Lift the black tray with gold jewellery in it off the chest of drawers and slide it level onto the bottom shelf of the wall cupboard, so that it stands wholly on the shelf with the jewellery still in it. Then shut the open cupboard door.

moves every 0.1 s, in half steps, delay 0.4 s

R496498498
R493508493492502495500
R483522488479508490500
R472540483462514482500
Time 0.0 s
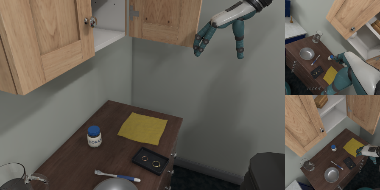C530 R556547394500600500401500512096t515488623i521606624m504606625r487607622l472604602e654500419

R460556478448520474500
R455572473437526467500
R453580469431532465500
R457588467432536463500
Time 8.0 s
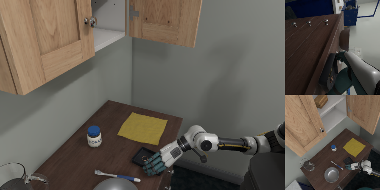C530 R521680415436568536448497415096t515477617i521614619m504616620r487616616l472613596e641641405

Rt500511505i500488506m500488504r500488504l501487508
Rt500498499i500501500m500490501r500490501l501490505
Ri500501499m500487500r500488500l500491504
Rm500488500r500488500l500491504
Rt500511504i500495502m500501500r500501500l500503499
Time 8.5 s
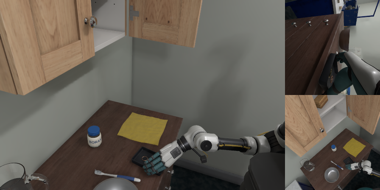C530 R521680415436568536448497415096t515485622i521608623m504607624r487608620l472605602e641641405

Rt500527506i500488504m500501500r500505500
Rt501541506i500481505m500497500
Rt502538504i500480505m500489500
Rt502532503i500479505m500486500
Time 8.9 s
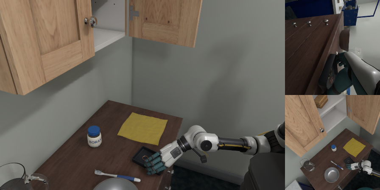C530 R521680415436568536448497415096t515482620i521608622m504596625r488594621l472594607e641641405

hold
Rt502530503i500478505
hold
hold
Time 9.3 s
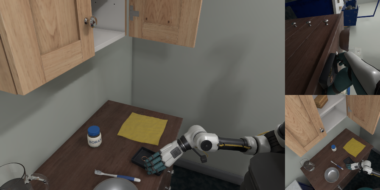C530 R521680415437568536448497415096t514492624i521608623m504601625r487599622l472598605e641641405

R498482498
R496462500
R490440503500504502500
R481428506500510500500
R471414511500516500500
R464406514500520500500
R460398518502524500500
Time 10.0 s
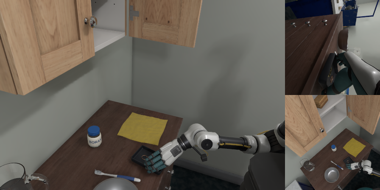C530 R521677415437568536448497415096t515492624i521606624m504600625r487599622l472598605e641640407

R458392520502526500500
R460390520500528500500
R462390520500528500500
R463388522502528500500
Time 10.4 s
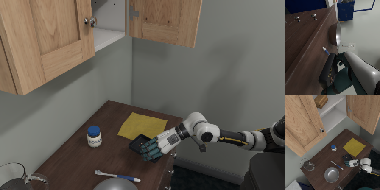C530 R516661417440569542440496420096t515492624i521606624m504600625r487599622l472598605e635641409

R465386523502528500500t501529503i499479505m500486501
R469386523500528500500
R472388521500528500500
R472388521502528500500
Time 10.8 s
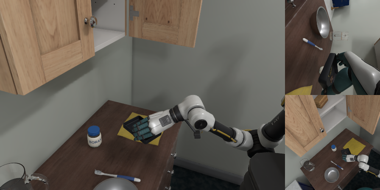C530 R509639422449569552426497433096t515492624i521606624m504600625r487599621l472598605e618643406

R474386521502526500500
R476384522502526500500
R479382524500524500500
R482382522500524502500
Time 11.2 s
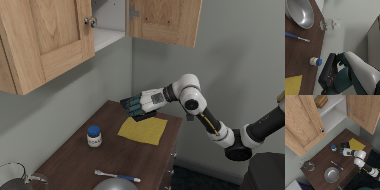C530 R503617428461569561414497449096t515491623i520607624m504599626r487599621l472598605e594639402

R484382522502522502500
R486386521502522500500
R486382523502522500500
R486384523500520500500
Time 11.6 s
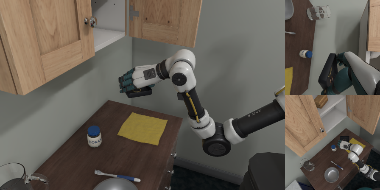C530 R498594433473569568406497465096t515491623i520607624m504599626r487599621l472598605e570627397

R484394522502516500500
R484416522502512500500
R484442518502508502500
R491468509
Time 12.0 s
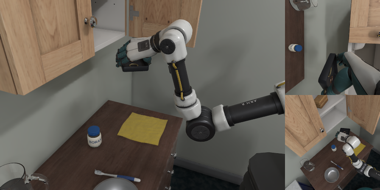C530 R495571439484568571402497481096t515491623i520607624m504599626r487599621l472598605e553607395

Rt500529503
hold
R502496496
hold
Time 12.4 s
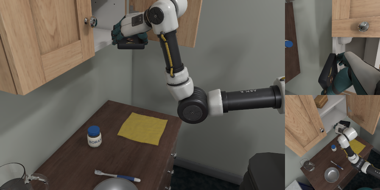C530 R491554444490568572401497490096t515491623i520607624m504599626r487599621l472598605e545591396

hold
hold
R505494494
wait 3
R491484505
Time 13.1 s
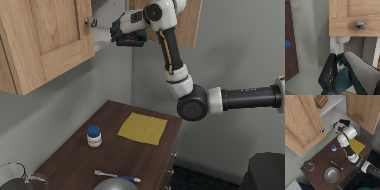C530 R491553444490568573401496490096t515490623i520606624m504599626r487599621l472598605e545590396

R478476516
R457474530500500500500
R438484540500498500500
R425492544500494500500
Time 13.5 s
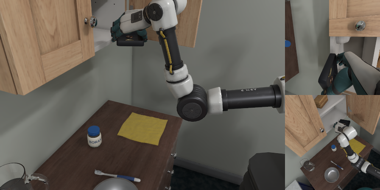C530 R491553444490568573401496490096t515490623i520606624m504599626r487599621l472598605e545590396

R423500544500492500500t499529503i500479504m500488500
R430502539502492502500
R434502537502492502500
R438500534502490502500
